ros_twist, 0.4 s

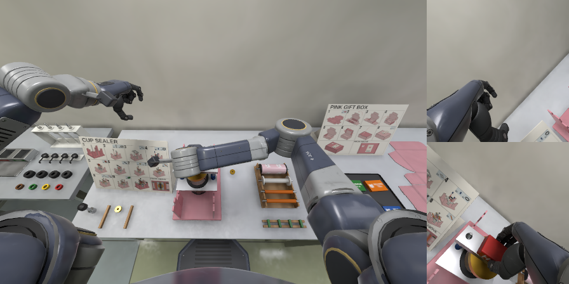R 396 79 995, -2 -4 -100, 100 2 -2, 38, tips 15 19 124, 20 72 125, 4 72 126, -12 72 121, -28 68 109. L 502 268 1197, 26 -7 -96, -93 25 -26, 41, tips 15 -9 117, 15 -85 118, 6 -43 74, -10 -40 66, -21 -39 59. Base. Head 0 52. Camera 110 2 1513, 61 0 -79, 0 -100 0

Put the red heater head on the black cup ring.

right_twist: {linear: {x: -0.002, y: 0.000, z: -0.053}, angular: {x: 0.00, y: 0.00, z: 0.00}}
right_gripper: {position: 0.023}
right_thumb: {thumb_x: 0.000, thumb_y: 0.000, thumb_z: 0.000}
right_index: {index_x: 0.000, index_y: 0.000, index_z: 0.000}
right_middle: {middle_x: 0.000, middle_y: 0.000, middle_z: 0.000}
right_ring: {ring_x: 0.000, ring_y: 0.000, ring_z: 0.000}
right_little: {little_x: 0.000, little_y: 0.000, little_z: 0.000}
left_twist: {linear: {x: 0.000, y: 0.000, z: 0.000}, angular: {x: 0.00, y: 0.00, z: 0.00}}
left_gripper: {position: 0.041}
left_thumb: {thumb_x: 0.000, thumb_y: 0.000, thumb_z: 0.000}
left_index: {index_x: 0.000, index_y: 0.000, index_z: 0.000}
left_middle: {middle_x: 0.000, middle_y: 0.000, middle_z: 0.000}
left_ring: {ring_x: 0.000, ring_y: 0.000, ring_z: 0.000}
left_little: {little_x: 0.000, little_y: 0.000, little_z: 0.000}
cmd_vel: {linear: {x: 0.000, y: 0.000}, angular: {z: 0.000}}
head: {pan: 0.00, tilt: 0.00}
